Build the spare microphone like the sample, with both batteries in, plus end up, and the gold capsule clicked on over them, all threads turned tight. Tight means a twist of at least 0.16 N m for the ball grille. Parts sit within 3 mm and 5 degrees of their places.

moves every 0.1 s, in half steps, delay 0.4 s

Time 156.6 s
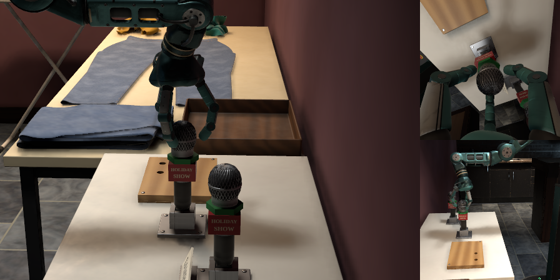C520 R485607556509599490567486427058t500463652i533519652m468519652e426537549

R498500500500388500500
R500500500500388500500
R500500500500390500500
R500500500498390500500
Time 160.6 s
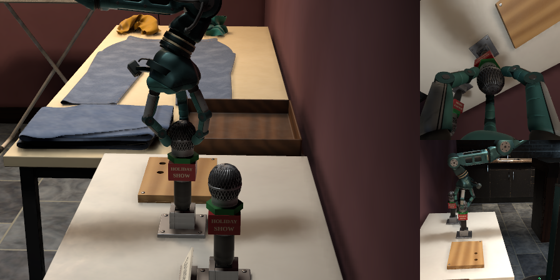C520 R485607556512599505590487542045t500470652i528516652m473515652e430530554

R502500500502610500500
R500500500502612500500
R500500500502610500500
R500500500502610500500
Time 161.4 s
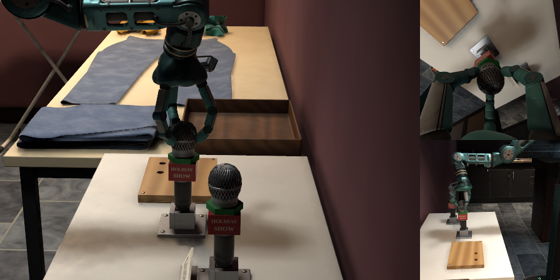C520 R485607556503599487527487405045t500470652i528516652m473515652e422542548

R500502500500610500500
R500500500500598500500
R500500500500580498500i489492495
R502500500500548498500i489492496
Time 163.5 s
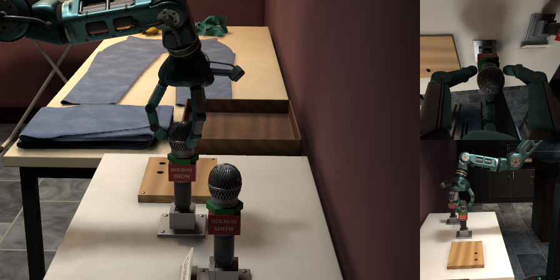C520 R484608556494599488456486411056t500464652i532519652m469518652e413551548

R498500500500398500500
R498498500502400500500
R500498500500410500500
R500498500500426500500
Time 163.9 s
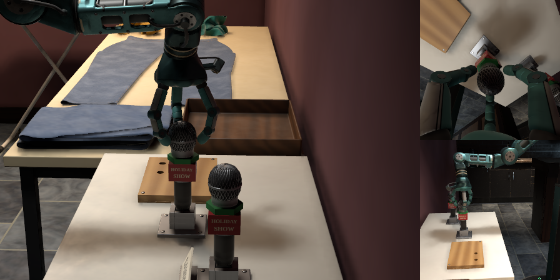C520 R485608556504599487529486405057t500463652i532519652m468518652e421543548

R498500500500456502500
hold
R500500500500498500500
hold
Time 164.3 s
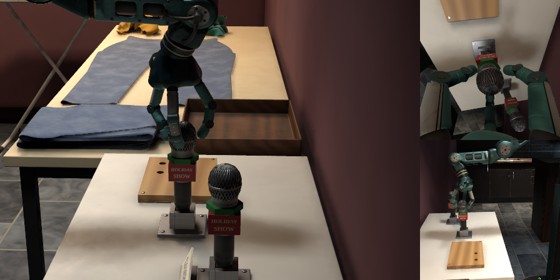C520 R485607556511599493583486446058t500463652i532519652m468518652e427535549

hold
R500500502500504500500t500502500i498499500m502499500
R502500502500510500500t500505500i496498500m504498500
R502500502500534500500i496498500
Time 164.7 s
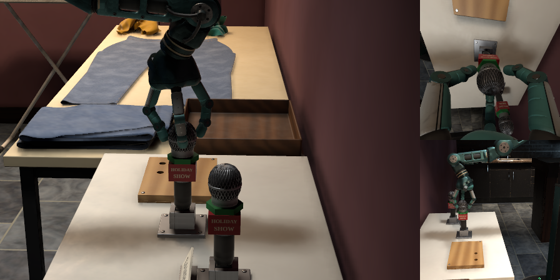C520 R484607556511599494589487457058t500463652i532519652m468518652e429532550

R502498500500562500500t500504500i496498500m504498500
R500500500500584500500t500504500i496498500m504498500
R500500500500594498500t500499500i496498500m504498500
R500502502500600500500t500503499i497498499m504498499
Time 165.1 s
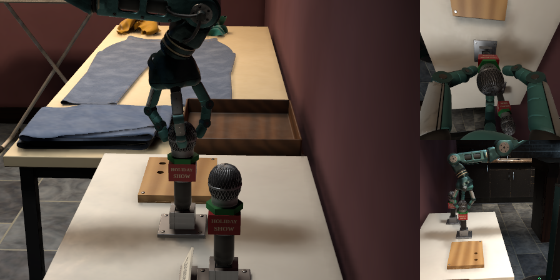C520 R484608556511599494588487454054t500465652i531518652m470518652e429532550

R502502502500602500500t500510497i489494496m512493496
R502502500500602500500t500516495i482490492m519489492
R500502500500602500500t500517494i480488491m521488490
R500500500500602500500
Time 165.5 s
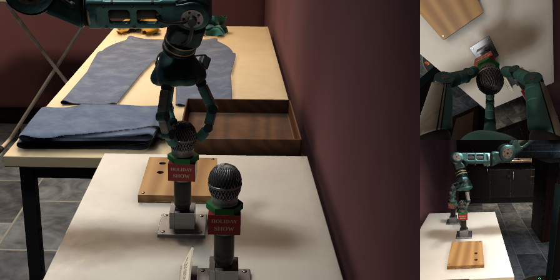C520 R485607556506599488541486410048t500467653i527516653m472516653e424539548

R500500500500602498500
R502500500500602498500
R500500502500600500500m522487490
R500500502500592500500
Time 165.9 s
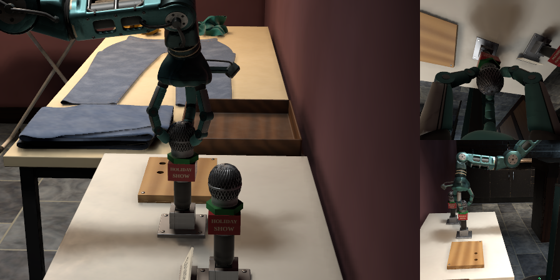C520 R485608556495599487468486406045t500470652i526515652m473516652e417547547

R500500500500578500500
R498500502500548500500
R498500502
hold
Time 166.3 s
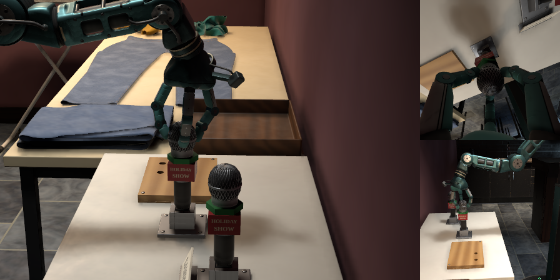C520 R485608556489599493418487444045t500470652i526515652m473516652e411552549

hold
R498500502500506500500t500507498i489494496m511494496
R498498500500508500500t500501500i499500500m500500501
R498490500t500499500i501500500m499500500
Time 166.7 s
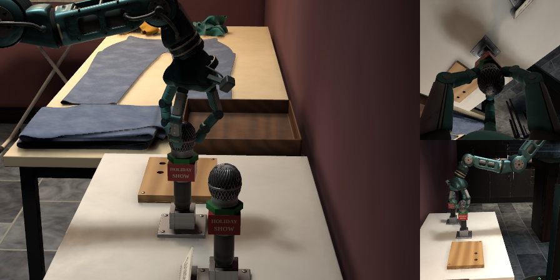C520 R485608556488599497404487475044t500472652i527515652m473516652e410554551

R498478500t500499500i501500500m499501500
R500460500t500499499i501501499m498501499
R498446500500500498500t500498500i502501500m498501500
R490434499501500494500t500491500i507504500m493504500
R478428498501500494500t500485500i511506500m489506500
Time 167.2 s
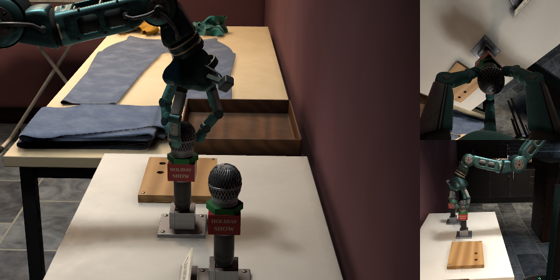C520 R485607556488599498403487478047t500470652i528516653m472516653e409554551

R459430496501500492500t500482500i514508500m485508500
R445436496503500492500t500482500i515509500m484509500
R439450496501500494500t500487500
R445464496502500496500i507504500
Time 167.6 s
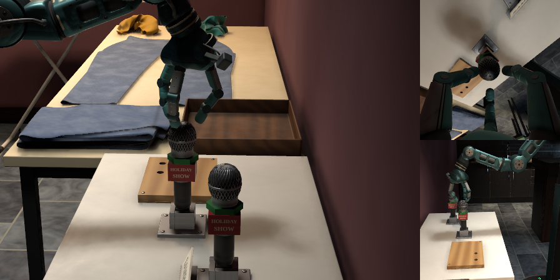C520 R484596556490599498403490478054t500466652i531518652m469518653e409554551

R466482498
hold
hold
hold
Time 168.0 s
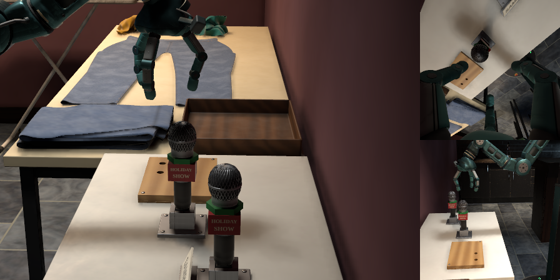C520 R474582556497600499402497478095t500444652i548527653m452528653e402559550

hold
hold
hold
hold
